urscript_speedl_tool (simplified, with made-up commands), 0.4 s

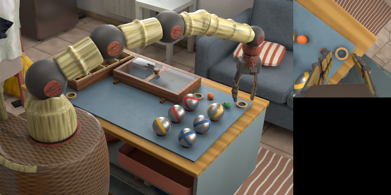R 411 983 1536, -2 100 1, 100 2 2, 62. Base. Camera 1045, 0 54 84, 100 0 0

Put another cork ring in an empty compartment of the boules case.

speedl(in_tool([0.000, -0.001, 0.031, 0.00, 0.00, 0.00]), a=5)
rq_move(136)
set_base([0.000, 0.000, 0.000])
